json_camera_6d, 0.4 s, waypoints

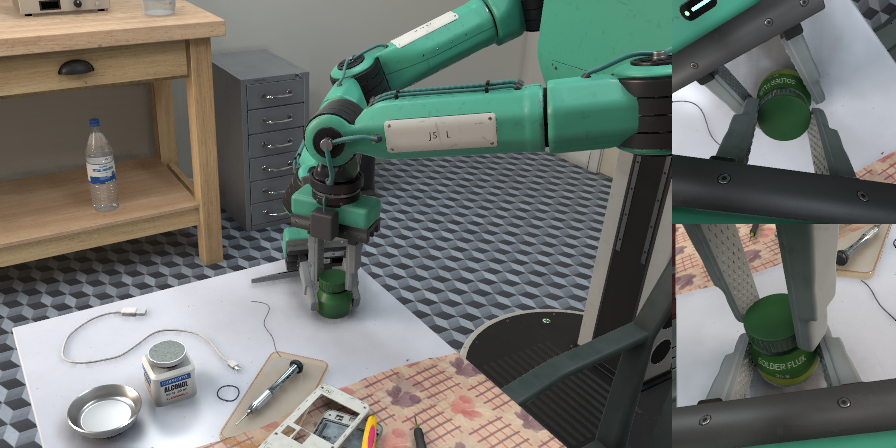R -3 104 988, 19 74 -65, -98 7 -21, 49. L -2 71 973, -2 89 45, 91 21 -37, 41. Camera 564, 2 -89 -45
{"right": {"position": [-0.003, 0.104, 0.988], "rotation": [0.104, -0.670, -0.735, -0.976, 0.074, -0.206], "gripper": 0.049}, "left": {"position": [-0.002, 0.071, 0.973], "rotation": [0.425, -0.398, 0.813, 0.905, 0.206, -0.372], "gripper": 0.041}}

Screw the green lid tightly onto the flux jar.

{"right": {"position": [-0.002, 0.105, 0.988], "rotation": [0.106, -0.670, -0.735, -0.975, 0.073, -0.208], "gripper": 0.039}, "left": {"position": [-0.002, 0.072, 0.974], "rotation": [0.844, -0.225, 0.487, 0.536, 0.390, -0.748], "gripper": 0.031}}
